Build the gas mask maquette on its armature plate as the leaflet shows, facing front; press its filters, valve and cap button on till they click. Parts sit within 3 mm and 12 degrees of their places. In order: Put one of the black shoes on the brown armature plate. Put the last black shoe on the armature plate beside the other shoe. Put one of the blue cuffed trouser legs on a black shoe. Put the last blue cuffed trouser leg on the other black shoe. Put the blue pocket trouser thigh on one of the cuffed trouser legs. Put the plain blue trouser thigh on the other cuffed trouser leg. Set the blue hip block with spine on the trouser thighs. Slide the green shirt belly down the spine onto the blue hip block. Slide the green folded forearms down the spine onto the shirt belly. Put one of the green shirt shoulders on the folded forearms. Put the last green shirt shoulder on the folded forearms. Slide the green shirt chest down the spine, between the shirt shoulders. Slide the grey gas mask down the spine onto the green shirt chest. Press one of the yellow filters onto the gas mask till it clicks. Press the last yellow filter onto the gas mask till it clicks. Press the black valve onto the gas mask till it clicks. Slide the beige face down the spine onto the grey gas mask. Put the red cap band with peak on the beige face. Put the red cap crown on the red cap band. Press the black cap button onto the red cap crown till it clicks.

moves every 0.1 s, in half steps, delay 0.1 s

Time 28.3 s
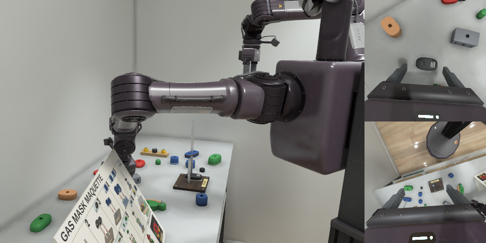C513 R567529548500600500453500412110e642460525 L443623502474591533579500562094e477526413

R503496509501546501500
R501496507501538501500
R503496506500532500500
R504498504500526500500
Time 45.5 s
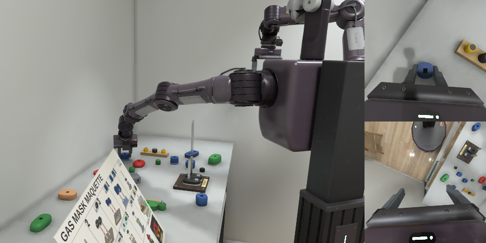C513 R596527597500600500405500469110e662461555 L433631612488588545597500526040e490541526

hold
hold
L504470496
L506444492500496500500
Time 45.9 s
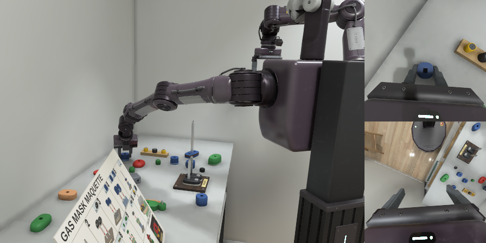C513 R596527597500600500405500469110e662461555 L433631612488588545597500526040e489540526

L507426472499486499500
L512424451496476498500e463442439
L512430437494470497500e468446437
L512442434494468497500
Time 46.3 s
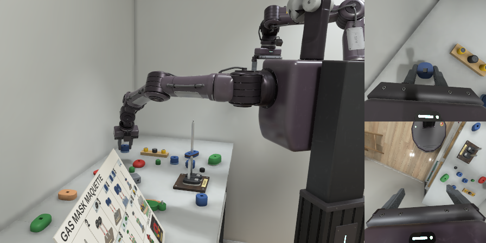C513 R596527597500600500405500469110e662461555 L434617607484589543593500536040e482529514

L511454441496470498500
L509464451497472497500
L507472461497478497500
L507478472497484500500
